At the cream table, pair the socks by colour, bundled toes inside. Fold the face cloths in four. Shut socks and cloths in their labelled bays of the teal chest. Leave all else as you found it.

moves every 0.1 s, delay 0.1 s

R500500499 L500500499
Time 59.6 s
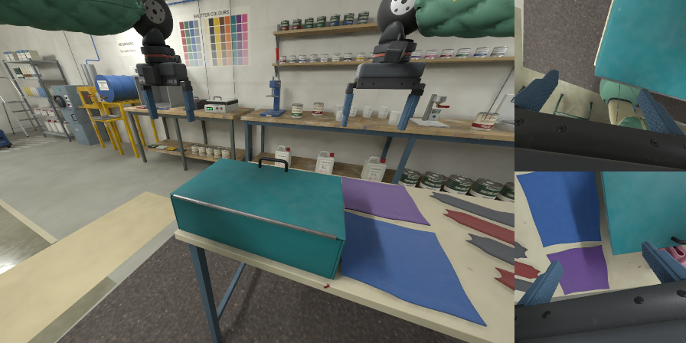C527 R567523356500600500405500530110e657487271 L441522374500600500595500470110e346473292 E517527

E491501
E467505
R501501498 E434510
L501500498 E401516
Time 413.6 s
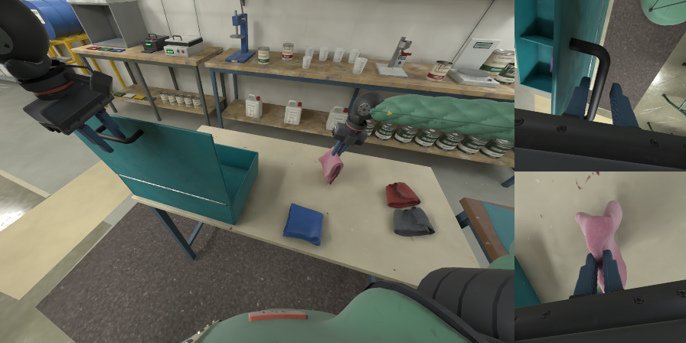C546 R579618392483599503597517484010e679543304 L418560332505599516470516406029e310531260 E488546

R470468501500487500500
R468471501500487500500
R467473501500487500500
R465474500500486500500
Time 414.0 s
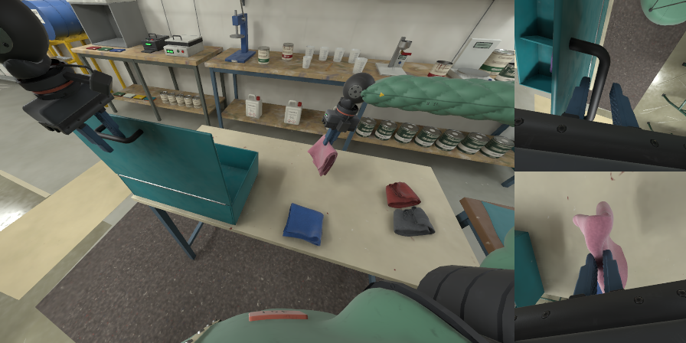C546 R566605392483599500599517502010e674538313 L418560332505599516470516406029e310530260 E488546

R463475500500485500500
R461477499500485500500e475480531
R458476498500484500500
R456477497500484500500
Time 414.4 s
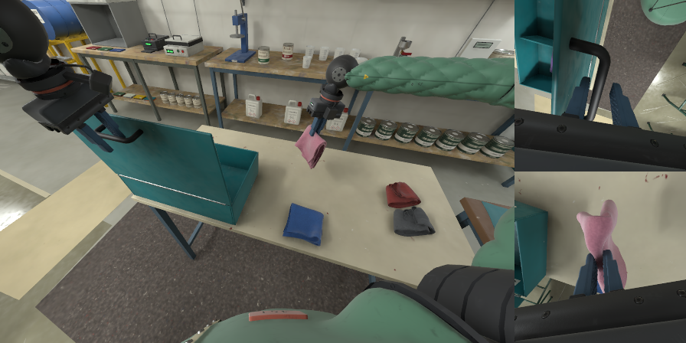C546 R550595393484599496596517523010e665531324 L418560332505599516470516406029e310530260 E488546

R455479497500484501500
R454482497500484501500e466483532
R452485496500484500500e463482533
R452489496500485500500e461484532
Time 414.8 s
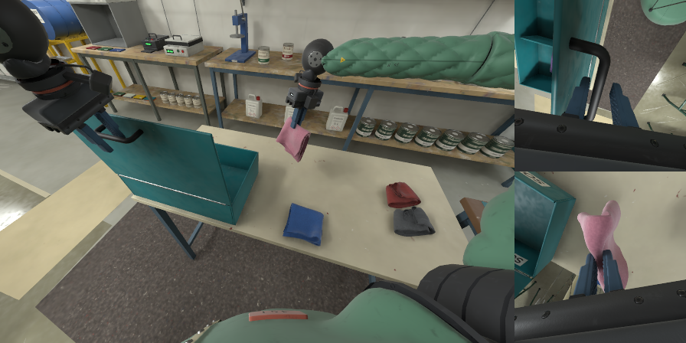C546 R531586392485599492588517545010e653523338 L418560332505599516470516406029e310530260 E488546

R452493496500485500500
R452496497500487501500
R451499497499489501500
R450500496499490501500e455494529
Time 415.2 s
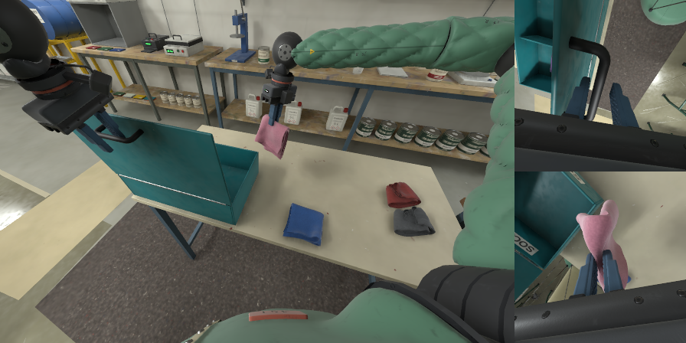C546 R510583391487598489577517562010e637518350 L418560332505599516470516406029e310530259 E488546

R449499496500489501500e453493527
R448499496500489501500e453494525
R449500496500490501500
R447499496500490501500
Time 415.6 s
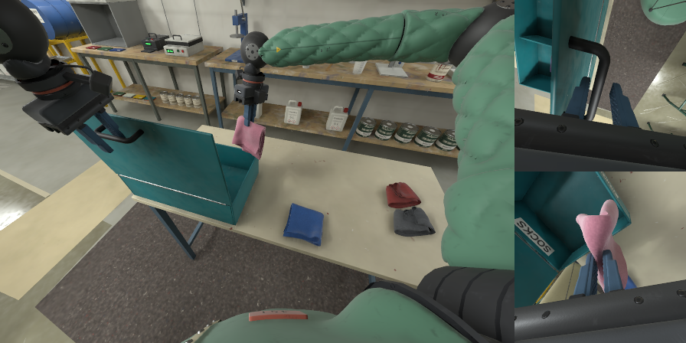C546 R488583390488598485566519573010e618515362 L418560332505599516470516406029e310530259 E488546

R448500496500490501500
R449500497500490501500e449500518
R450500497499490501500e448501516
R452500498499490501500e450504514
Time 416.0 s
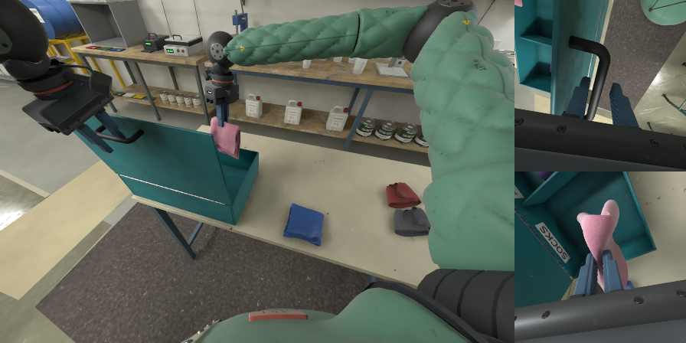C546 R466583388490598483555520581009e597515370 L418560332505599516470516406029e310530259 E488546

R454500498500490501500e451505512
R455500499500491501500e452506510
R456501500499493501500e452507508
R455503501499494501500e452507506
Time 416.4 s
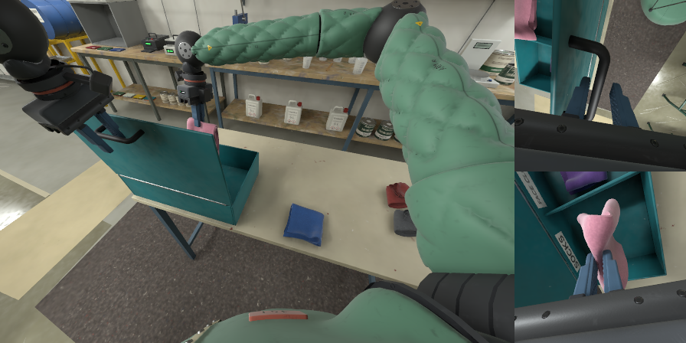C546 R446583388492598480543521588009e576516375 L418560332505599516470516406029e310530259 E488546

R455503502499495501500
R455504502499495501500
R458506501499495502500
R462507500499495502500
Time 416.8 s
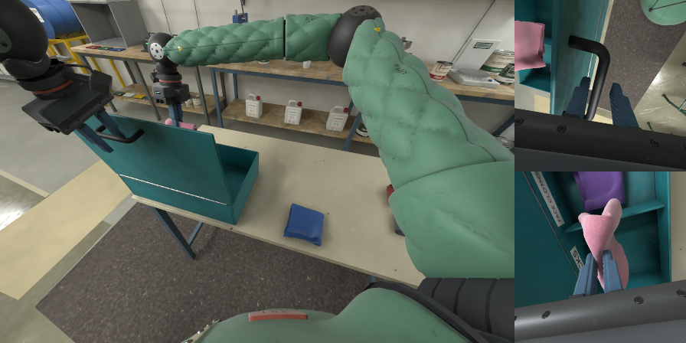C546 R426584389493597477536524590009e556519377 L418560332505599516470516406029e311530259 E488546

R466507499499496501500
R470508497499497501500
R474510495498497501500
R478513494498498501500
